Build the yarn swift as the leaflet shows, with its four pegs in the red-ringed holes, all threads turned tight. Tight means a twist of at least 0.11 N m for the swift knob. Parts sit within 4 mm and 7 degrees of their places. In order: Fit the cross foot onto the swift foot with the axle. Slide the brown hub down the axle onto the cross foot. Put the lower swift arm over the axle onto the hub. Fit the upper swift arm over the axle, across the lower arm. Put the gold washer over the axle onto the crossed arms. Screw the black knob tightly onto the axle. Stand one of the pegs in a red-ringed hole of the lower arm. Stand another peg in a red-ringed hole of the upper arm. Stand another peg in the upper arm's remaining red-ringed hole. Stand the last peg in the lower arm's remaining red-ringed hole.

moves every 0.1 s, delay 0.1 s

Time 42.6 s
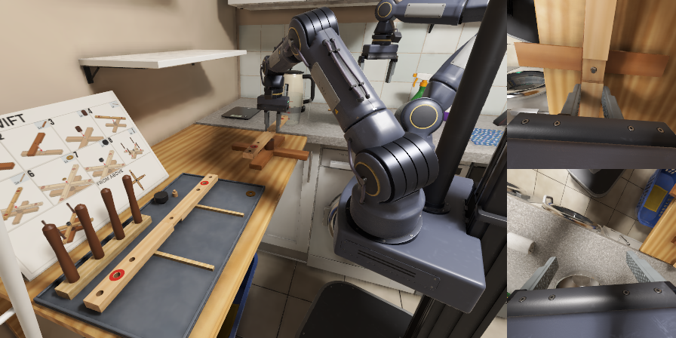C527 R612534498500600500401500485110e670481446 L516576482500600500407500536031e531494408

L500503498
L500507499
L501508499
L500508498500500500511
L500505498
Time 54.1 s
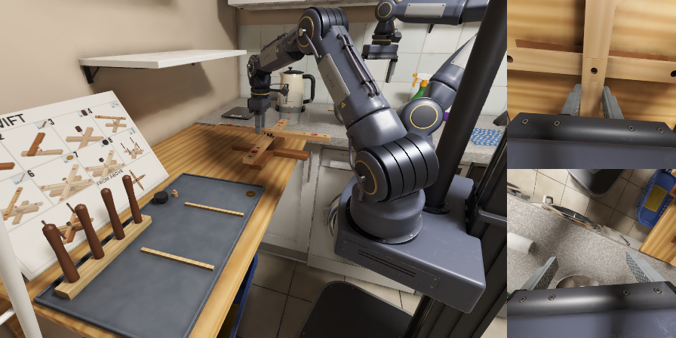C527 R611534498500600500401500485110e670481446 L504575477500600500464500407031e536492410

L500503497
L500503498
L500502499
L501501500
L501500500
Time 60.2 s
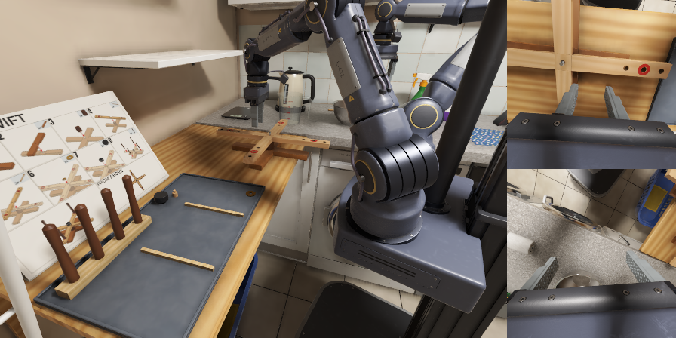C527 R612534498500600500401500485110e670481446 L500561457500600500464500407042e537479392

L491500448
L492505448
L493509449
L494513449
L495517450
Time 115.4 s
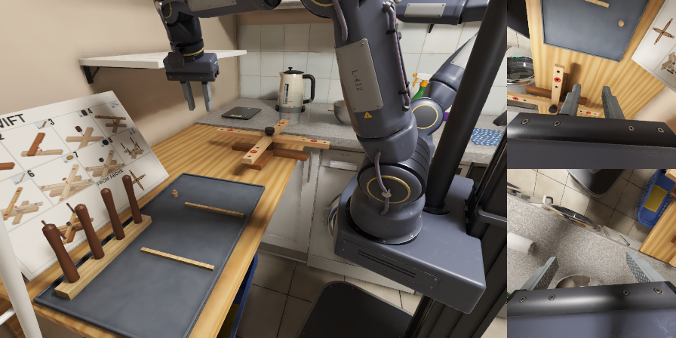C527 R611534498500600500401500485110e670481446 L460536404500595531400500499034e526475344

L470512456505456501500
L470514454505455502500
L472515454504457503500
L472518454504457503500
L473519455503459504500
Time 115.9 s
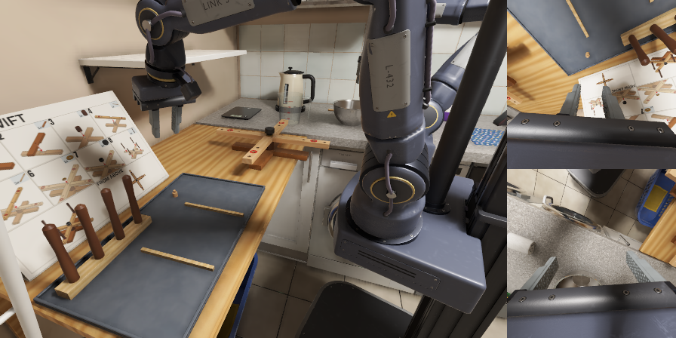C527 R611534498500600500401500485110e670481446 L444544380471592527433500426034e533473338

L475522457502466503500
L478523463501477503500
L484521475500488502500
L490516486500496501500
L495508494500499500500
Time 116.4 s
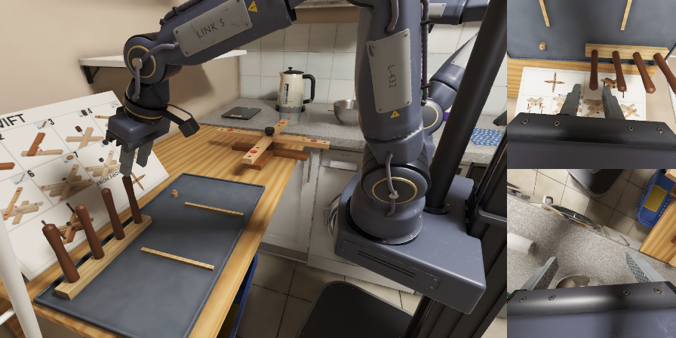C527 R611534498500600500401500485110e670481446 L434557362459590515466500406034e529474339

L499502498
hold
hold
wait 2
L501499501
hold
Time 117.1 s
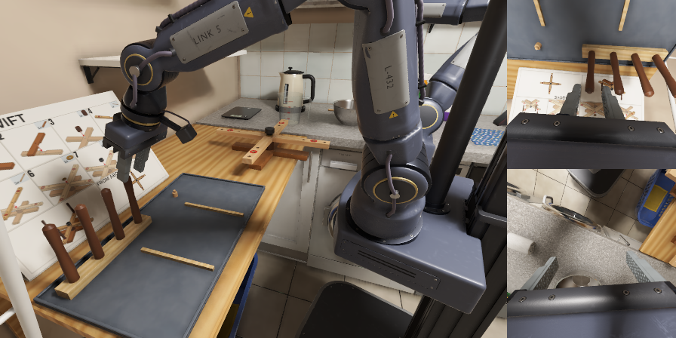C527 R611534498500600500401500485110e670481446 L434557363459590515466500406034e529474339

hold
hold
L497504502
L494509504
L492514504
L492516503
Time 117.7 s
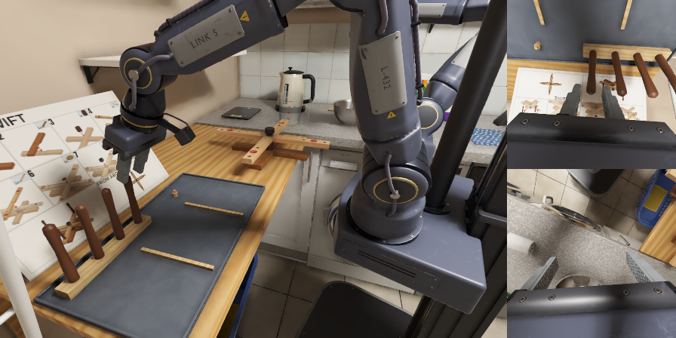C527 R611534498500600500401500485110e670481446 L432559364459590515466500406034e525476340

L493517503
L494516503
L495511502
L498506501500500500466
L499502500
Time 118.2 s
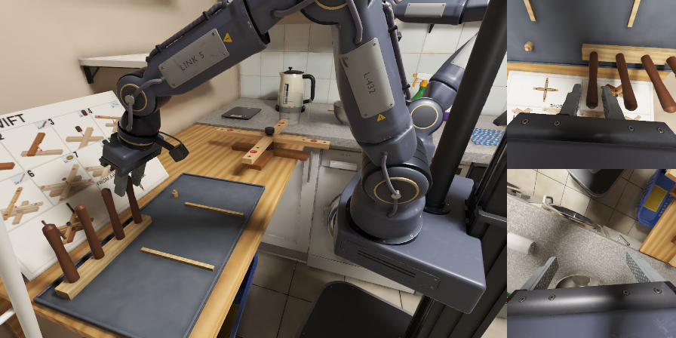C527 R611534498500600500401500485110e670481446 L428568366459590515466500406034e520478343

L500501500
hold
hold
hold
hold
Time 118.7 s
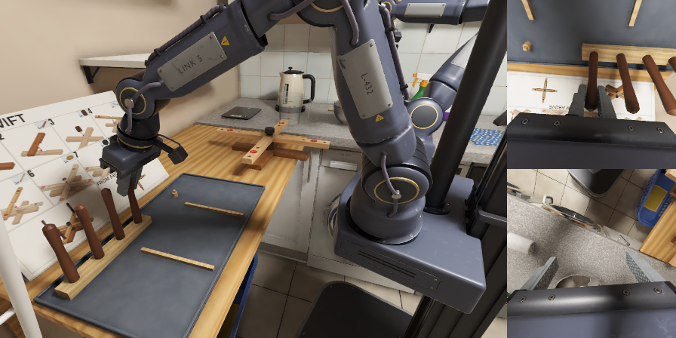C527 R611534498500600500401500485110e670481446 L427568366459590515466500406016e519479343

hold
L501498499
L501489499
L502480501
L507478510
L513481520
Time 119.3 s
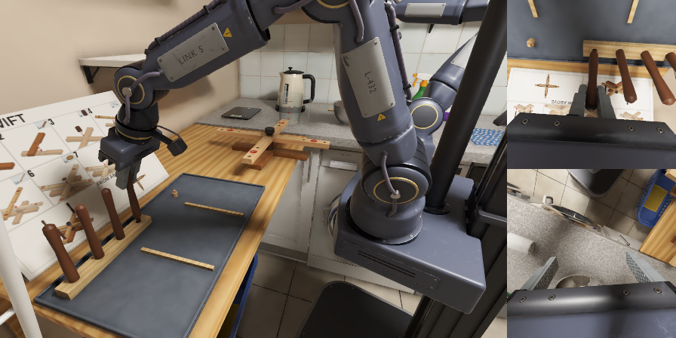C527 R611534498500600500401500485110e670481446 L428562367459590515466500406016e522477342

L520485532500501500500
L525486542500503500500
L527489545500505500500
L528490546500507500500
L529491546500508500500
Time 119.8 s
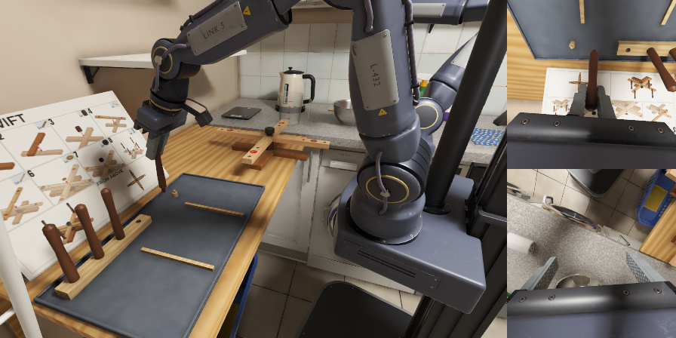C527 R611534498500600500401500485110e670481446 L441555390460590518459500409016e529473345

L529493547501508500500
L529493547501507499500
L529494546500507499500
L529494546500508500500
L529494545500508500500
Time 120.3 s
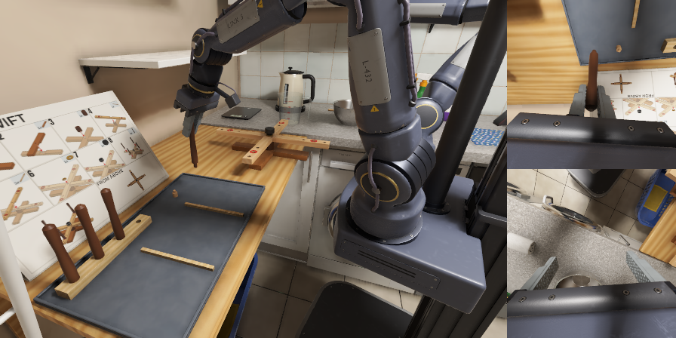C527 R611534498500600500401500485110e670481446 L456552416463590523446500416016e530472351

L530494545500508500500
L530494545501508500500
L531495545501507500500
L532495546500508500500
L531496544500508500500
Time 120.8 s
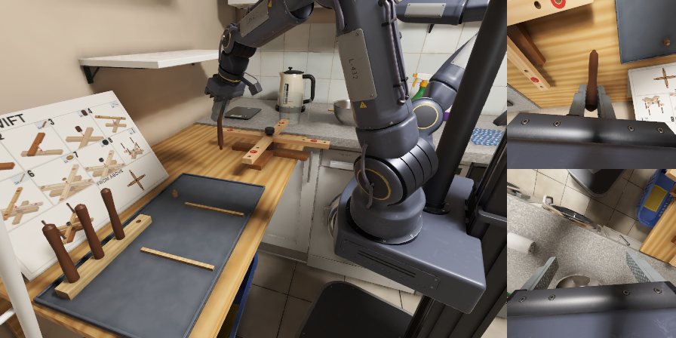C527 R611534498500600500401500485110e670481446 L473549442467590528435500424016e530472361

L531496545501508500500
L532496544501508500500
L532496544500508500500
L533497544500508500500
L533497544500507500500
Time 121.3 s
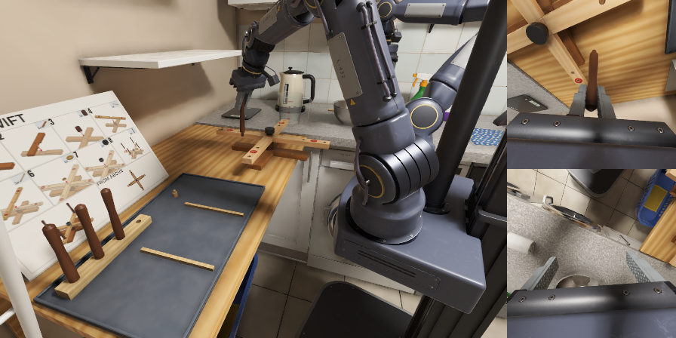C527 R611534498500600500401500485110e670481446 L489547467472590533424500435016e531475376

L534497544501508500500
L534498543501508500500
L533498541501507500500
L534498541500507500500
L535499540500508500500
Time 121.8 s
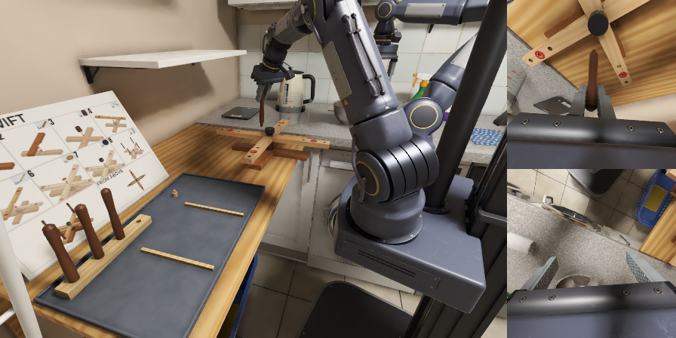C527 R611534498500600500401500485110e670481446 L508547492477590536416500446016e534481394

L535500540501508500500
L534501538501506500500
L532503534501504500500
L526505526501503500500
L517507516
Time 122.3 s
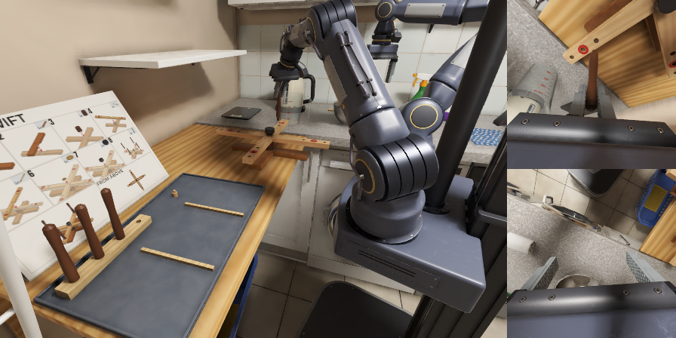C527 R612534499500600500401500485110e670481446 L526549513481590539410500455016e541491411

L507504506
hold
hold
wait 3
L500499498
L500499497
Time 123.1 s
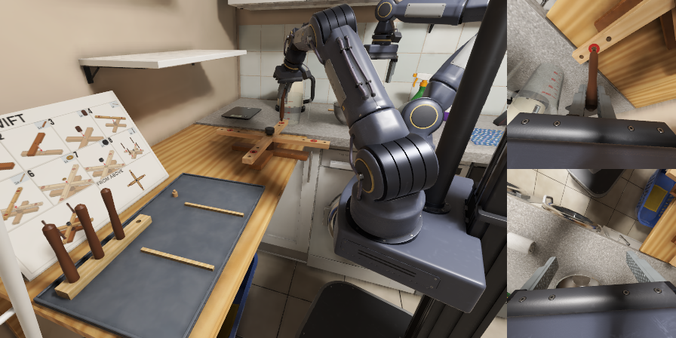C527 R612534498500600500401500485110e670481446 L527550514481590539410500455016e542492413

hold
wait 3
L500500498
L501502498
L500503499
L500504499
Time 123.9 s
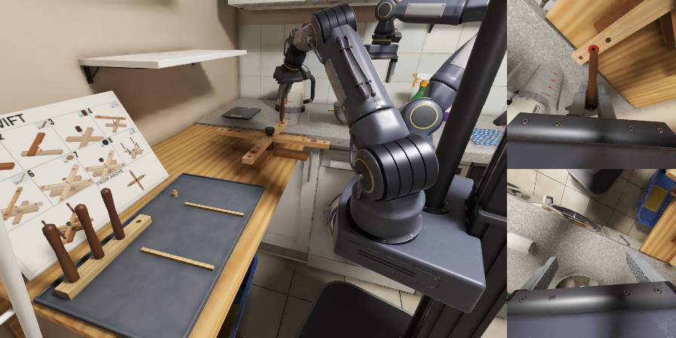C527 R612534498500600500401500485110e670481446 L527551514481590539410500455016e542492412

L500504499
L500504498
L500504498
L500505499
L501505500499500501500
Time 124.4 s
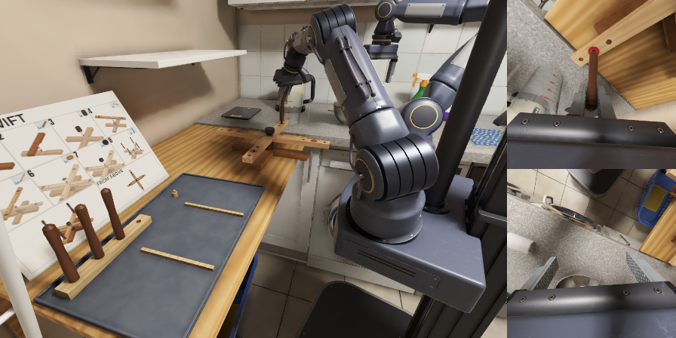C527 R612534498500600500401500485110e670481446 L527553514481590540410501455016e542492413

L501504500498500502500
L502504500497500502500
L501505501497500501500
L501505500
L501506500499500500500
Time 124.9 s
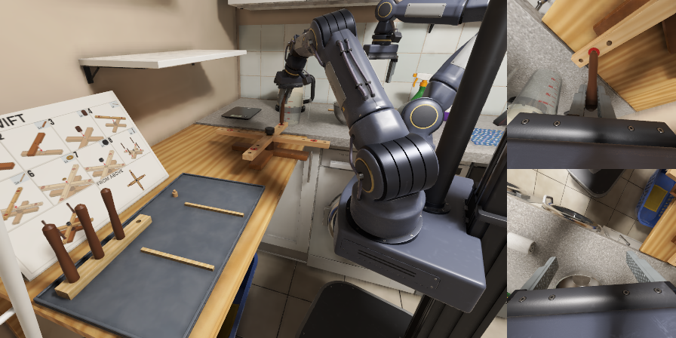C527 R612534498500600500401500485110e670481446 L527556515479591536411497455016e543495416

L501506499
L501506499
L501506499500500500500
L500506499
hold
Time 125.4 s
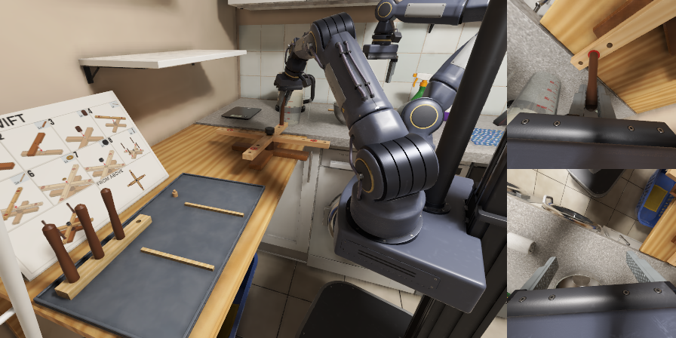C527 R612534498500600500401500485110e670481446 L527558515479591535411496455016e544496416

L500499498500500500500
hold
hold
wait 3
L501496499501500499500
L501493499503500499500
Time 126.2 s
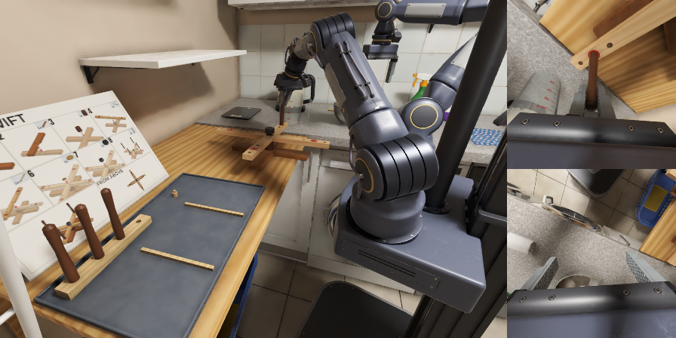C527 R612534498500600500401500485110e670481446 L527558515479591535411496455016e543495416

L500493497504500499500
L499495494504500498515
L499497495
L499497497
hold
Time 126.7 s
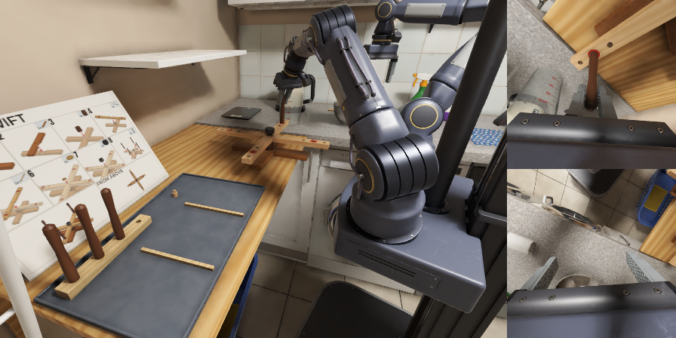C527 R611534498500600500401500485110e670481446 L527556514481590540411501455031e542492413

hold
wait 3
L501498498
L503489494
L504477488
L505465481
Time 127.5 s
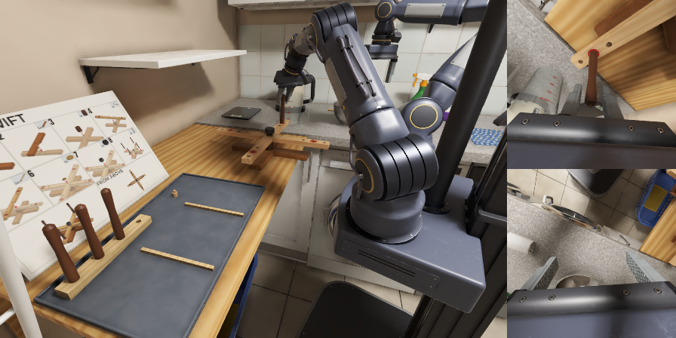C527 R612534498500600500401500485110e670481446 L528551512481590540411501455031e542490410

L505457476500500500503
L502454472
L497455469
L491458466
L485460464
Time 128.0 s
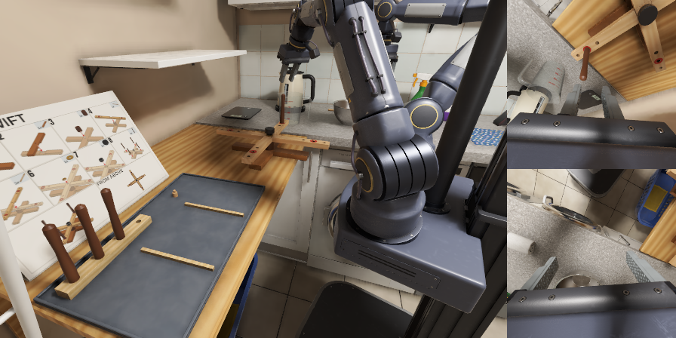C527 R612534498500600500401500485110e670481446 L527527497481590540411501455034e543478395

L478464462500499500500
L473469462500498500500
L468472462500496500500
L465477463499494500500
L462481462499493500500
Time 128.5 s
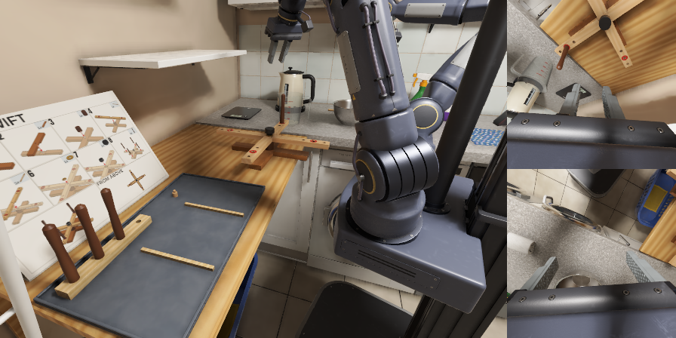C527 R612534498500600500401500485110e670481446 L512511477479590539413501450034e539472378

L460484462500493500500
L459487464500492500500
L458490464499492500500
L456493463500492500500
L458495464500492500500
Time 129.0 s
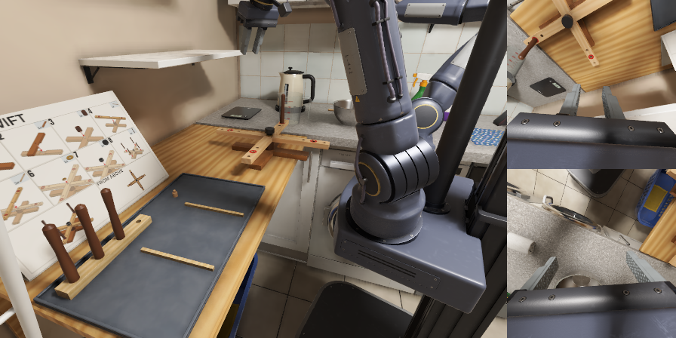C527 R611534498500600500401500485110e670481446 L490505457474590535421501438034e535471366

L457497463500492501500
L458500464500492501500
L457502462500492500500
L459503462500492500500
L460505461500492500500
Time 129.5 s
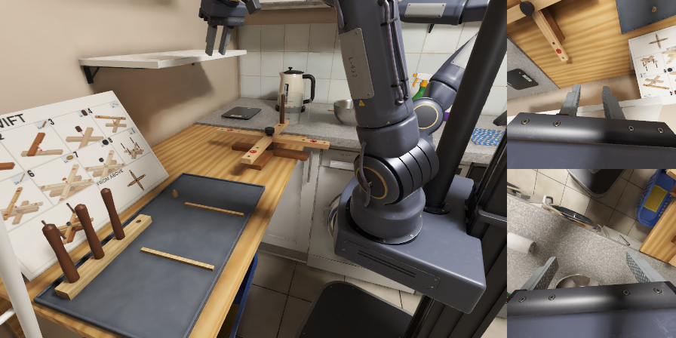C527 R611534498500600500401500485110e670481446 L466505436468590531431501427034e532472358

L462507460500492500500
L464509460499492500500
L465510458499492500500
L467512457500492501500
L469514454500492501500
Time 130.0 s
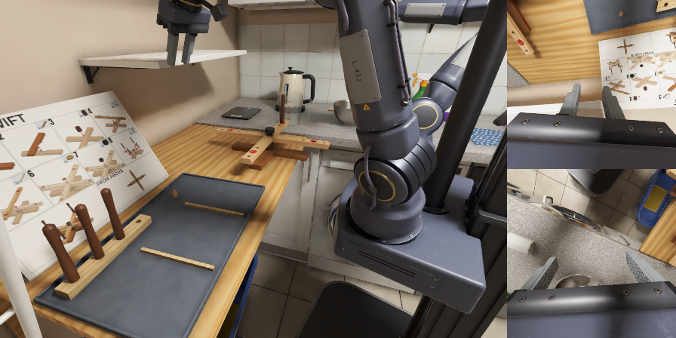C527 R611534498500600500401500485110e670481446 L445512411464590525445500417034e529473353

L473516454500493500500
L476518453500492500500
L479520451500492500500
L483521452500492500500
L487523452500492500500
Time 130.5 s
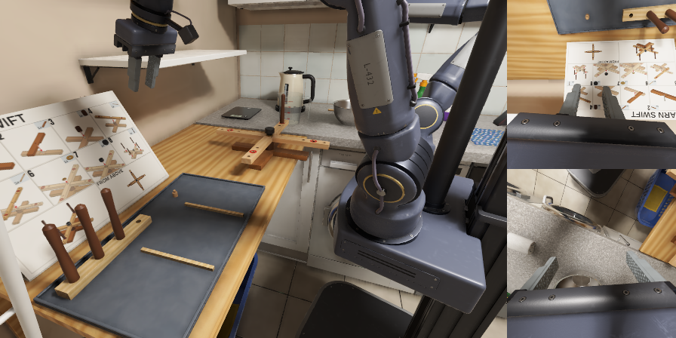C527 R611534498500600500401500485110e670481446 L434521388461590520456501410034e528473346

L490525451500493500500
L494526453500494500500
L496528454499496500500
L499532456499498500500
L501535459
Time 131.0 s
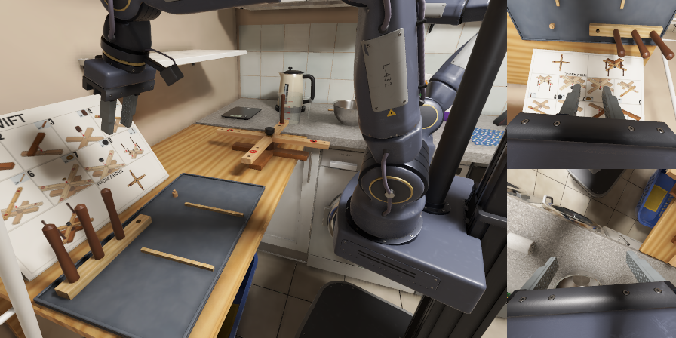C527 R611534498500600500401500485110e670481446 L430537362460590516464500407034e530473340

L500537465500499501500
L498539472
L497532485500500500500
L496524494
L497512499
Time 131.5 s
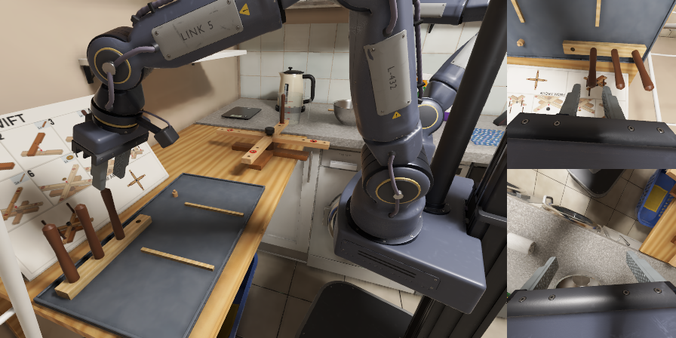C527 R611534498500600500401500485110e670481446 L429557350459590515465500406034e526476338

hold
hold
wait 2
L501499501
hold
L501499501
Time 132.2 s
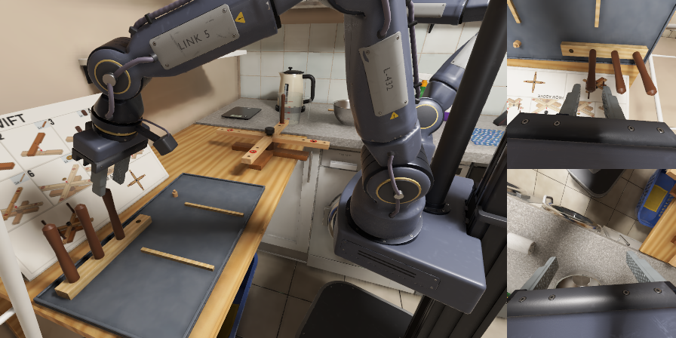C527 R611534498500600500401500485110e670481446 L429557350459590515465500406034e526476338

hold
hold
hold
L499504500
L497510501
L494515502
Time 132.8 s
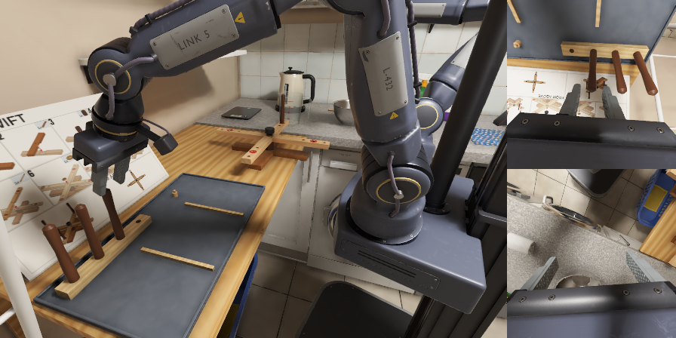C527 R611534498500600500401500485110e670481446 L428558351459590515465500406034e524477339

L493516503
L493516503
L493515502
L496512501
L498507501500500500466
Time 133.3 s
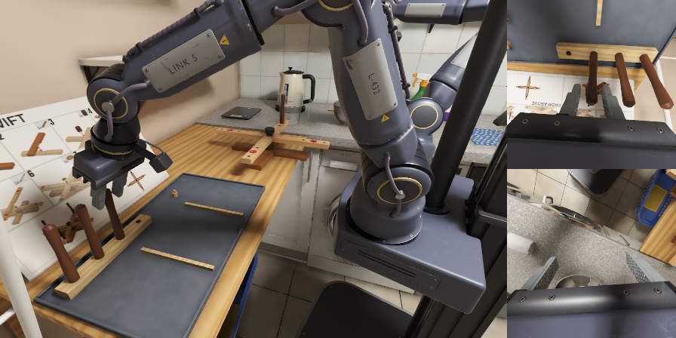C527 R611534498500600500401500485110e670481446 L424567352459590515465500406034e518480340

L499503501
hold
hold
hold
hold
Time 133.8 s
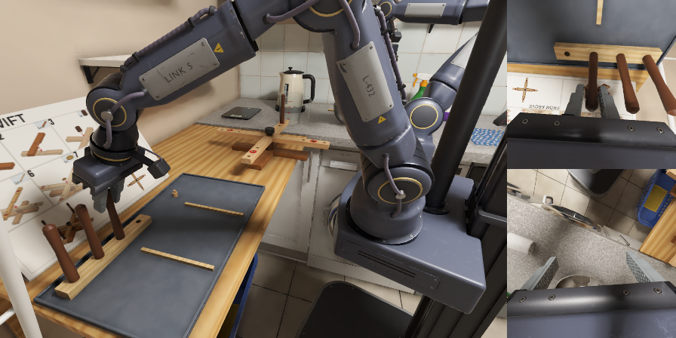C527 R611534498500600500401500485110e670481446 L423568353459590515465500406017e517480341

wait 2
L501498499
L501490499
L502480501
L505475510
L509476521
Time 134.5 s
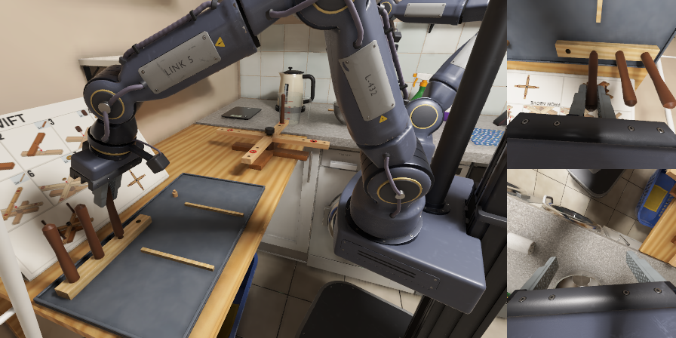C527 R611534498500600500401500485110e670481446 L424563353459590515465500406016e520478341

L513479534
L517483542500501500500
L518486546500502500500
L519489547500503500500
L520491548500503500500
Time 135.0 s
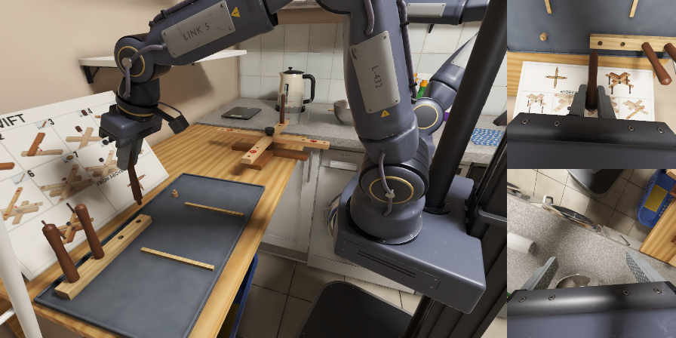C527 R611534498500600500401500485110e670481446 L431553374459590516463500407016e526474345

L519491548501504500500
L519492549501504500500
L519493548500504500500
L520494549500504500500
L519494548500504500500
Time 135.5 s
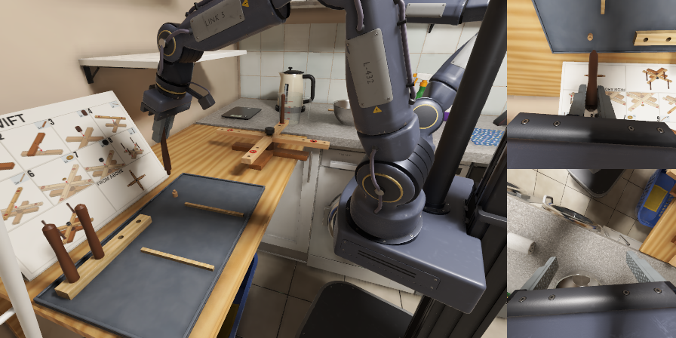C527 R611534498500600500401500485110e670481446 L441549401461590519457500410016e528473352

L519495548500504500500
L519495547501504500500
L519496548501504500500
L519496548500505500500
L519496548500505500500
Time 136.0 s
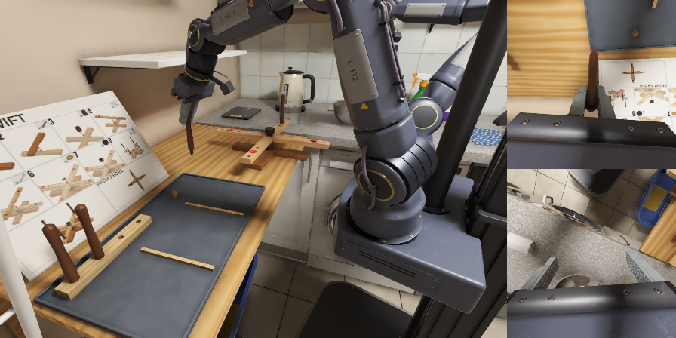C527 R611534498500600500401500485110e670481446 L451547428462590522450500413016e526474364

L519497547501504500500
L519498548501504500500
L519498549500504500500
L519499549500504500500
L519500547500504500500
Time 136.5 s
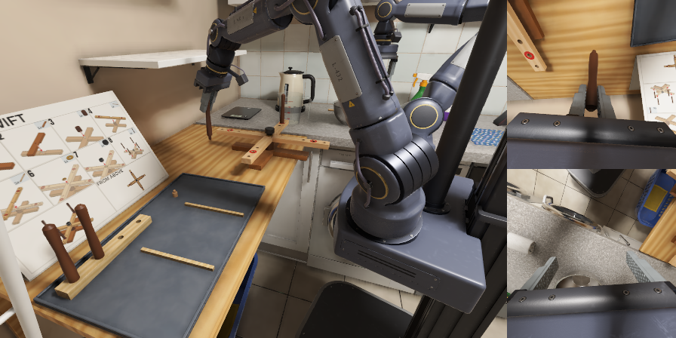C527 R611534498500600500401500485110e670481446 L461546458465590525443500418016e526479380

L520500548501504500500
L518501547501503501500
L516503544
L516504541500501500500
L512505531
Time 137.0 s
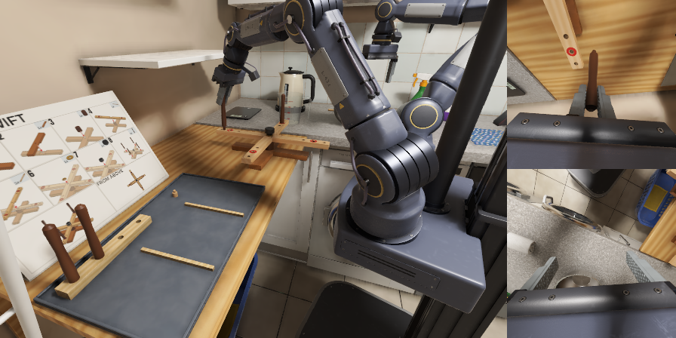C527 R612534498500600500401500485110e670481446 L470548482465590526439500420016e527488399

L508506520
L503504508
hold
L500499498
hold
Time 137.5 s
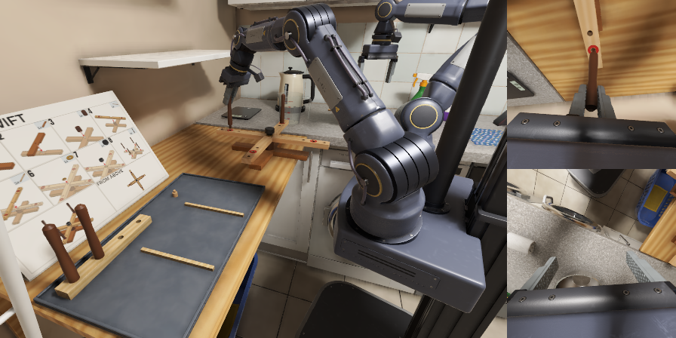C527 R612534498500600500401500485110e670481446 L473550490466590526439500421016e527492404

hold
hold
L500499498
L499499497
hold
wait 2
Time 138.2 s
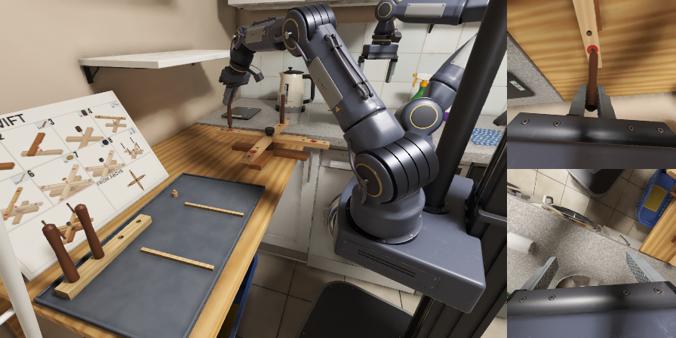C527 R612534498500600500401500485110e670481446 L472550490466590526439500421016e527491404

hold
L500499500501500500500
L500499501
L500501500501500500500
L500502499
L500503498
L500504498
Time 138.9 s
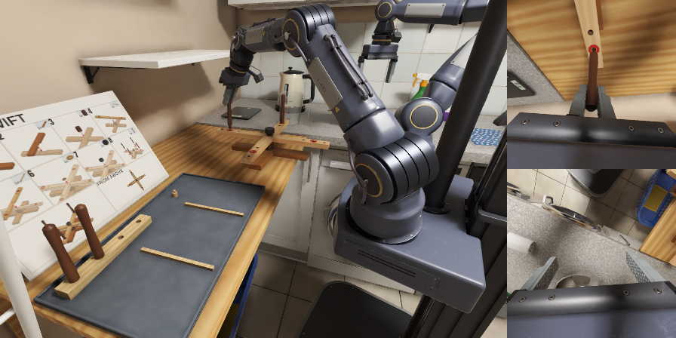C527 R612534498500600500401500485110e670481446 L472551490466590528439501421016e527492404

L500505499
L501504499
L501504498
L500504498
L499505499499500499500
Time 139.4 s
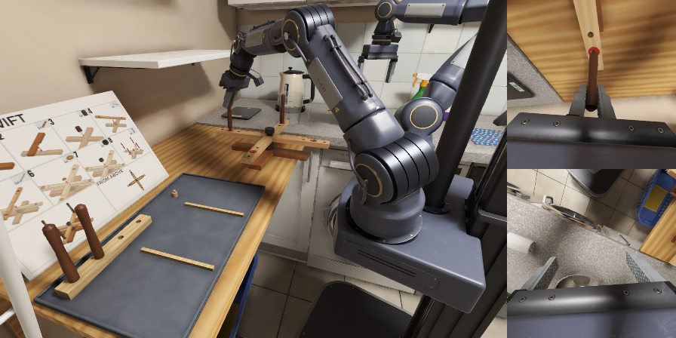C527 R612534498500600500401500485110e670481446 L472554490466590528439501421016e527492404

L498505499499500498500
L498504500499500497500
L498504500499500497500
L498505500
L498505499500500499500
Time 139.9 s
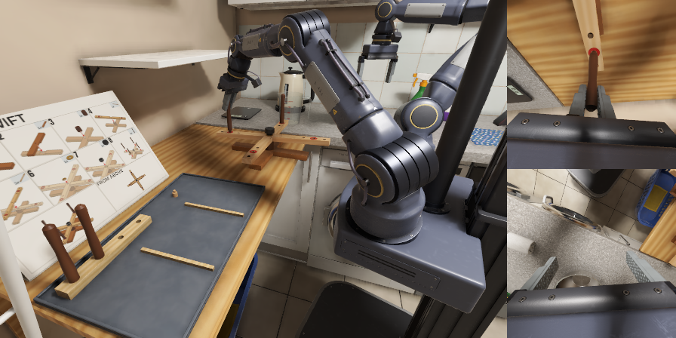C527 R611534498500600500401500485110e670481446 L471556491470592526439502421016e525495406

L499505499
L500505499
L500505499
L500505498
L500504498
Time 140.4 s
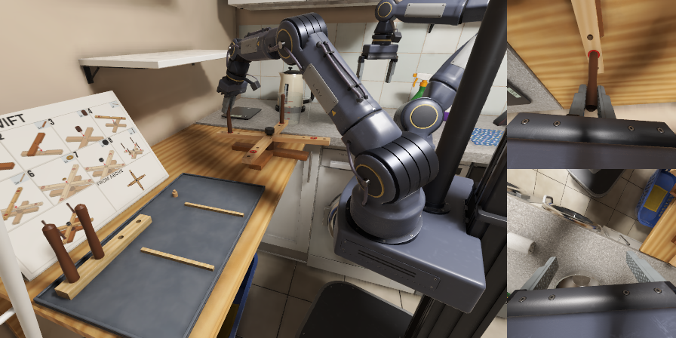C527 R612534498500600500401500485110e670481446 L471559491470592526439502421016e524496406

L500499499
L500499499
hold
hold
hold
hold
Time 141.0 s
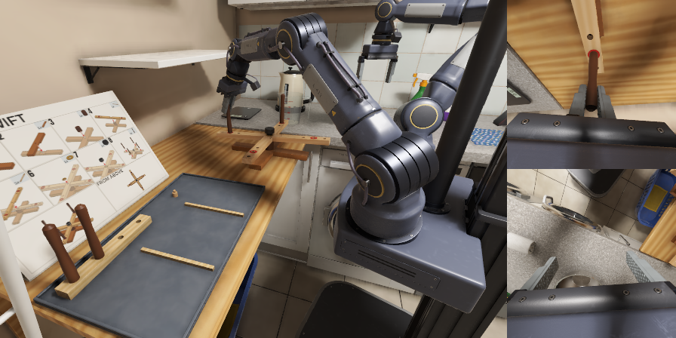C527 R612534498500600500401500485110e670481446 L471559491470592526439502421016e524496406

L500496499501500502500
L500492499501500503500
L503492497502500504500
L505494496502500503515
hold
L502497498
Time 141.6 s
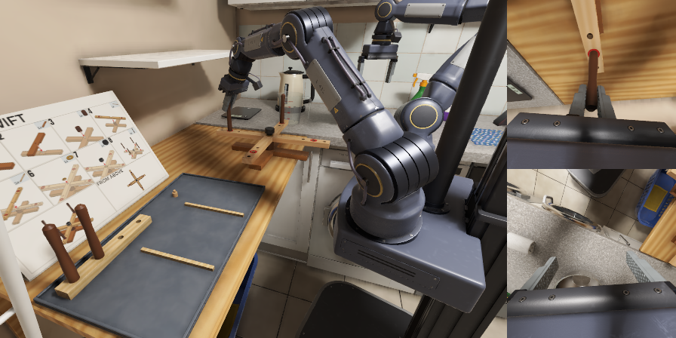C527 R612534498500600500401500485110e670481446 L472556490466590528439501421016e527492404

hold
hold
hold
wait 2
L501498498
L504489495
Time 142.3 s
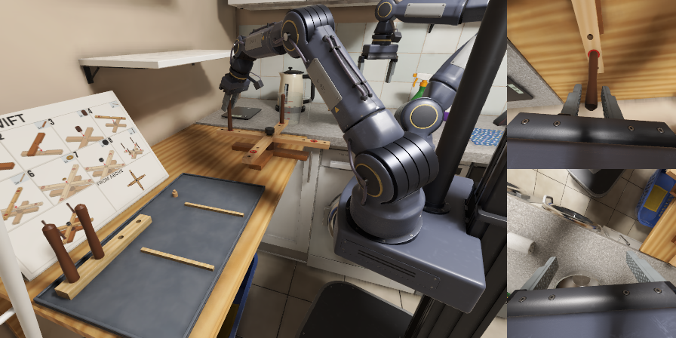C527 R611534498500600500401500485110e670481446 L472555490466590528439501421031e527492404

L508477492
L512465486
L514456481500500501503
L512452476
L508454473
